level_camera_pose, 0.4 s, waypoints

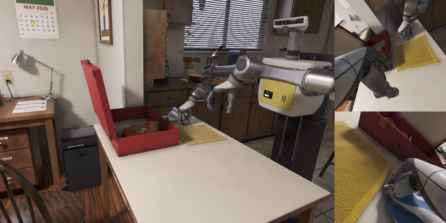R 128 505 1356, 0 100 0, -88 0 -47, 0, tips 17 42 136, 25 54 136, 7 54 137, -11 51 132. L 258 290 978, 0 100 0, 69 0 -73, 59, tips 12 -13 135, 25 -89 135, 7 -89 136, -11 -89 132. Base. Camera 522, 1 30 95, 100 -3 0
R532626589500600500412500453000t500500500i500500500m500500500r500500500 L565572494500600500569500427059t500500500i500500500m500500500r500500500 B500500500

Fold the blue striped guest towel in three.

Rt505538482i495483491m499488493 L565572494500600500569500427060
